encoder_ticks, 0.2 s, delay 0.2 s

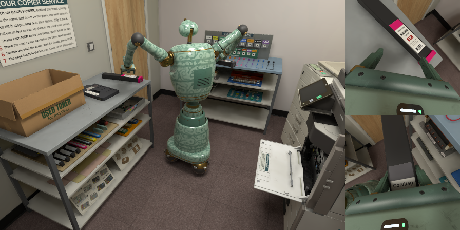R joints 40 138 -74 128 -1 28 -109, 312 -487 961, 61 27 -75, 40 -92 0, 62. L joints 35 135 -63 131 7 9 -91, 365 488 965, 66 -12 -74, -18 -98 0, 100. Torso joints 254. Base. Camera -1511 981 1629, 77 -39 -50, -45 -89 0
2508,3619,1205,3506,2035,2369,806,62,2442,3580,1327,3534,2132,2149,1013,100,254,0,0,2048

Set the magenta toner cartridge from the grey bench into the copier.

2513,3622,1203,3507,2035,2373,803,52,2351,3539,1448,3563,2287,1891,1179,100,254,0,0,2048
